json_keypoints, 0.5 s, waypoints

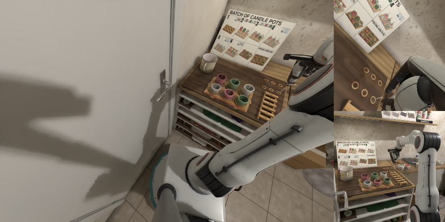R 617 -417 124, -3 -25 -97, 92 -38 7, 3, tips 21 49 177, 22 85 179, 9 62 105, -14 57 94, -30 55 85. Camera 8 169 578, 50 11 -86, 21 -98 0
{"arm": {"points": [620.9, -386.7, 239.8, 606.3, -412.7, 123.0, 627.8, -421.6, 124.6], "thumb": [20.8, 48.6, 176.9], "index": [22.1, 84.5, 178.7], "middle": [9.2, 61.8, 105.1], "ring": [-13.9, 57.1, 93.7], "little": [-30.3, 55.3, 84.7]}}

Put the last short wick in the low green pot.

{"arm": {"points": [629.5, -415.8, 208.7, 616.2, -443.5, 92.1, 637.7, -452.5, 94.1], "thumb": [20.8, 48.7, 176.9], "index": [22.5, 85.1, 178.8], "ring": [-14.0, 57.2, 93.2], "little": [-30.0, 55.3, 84.7]}}
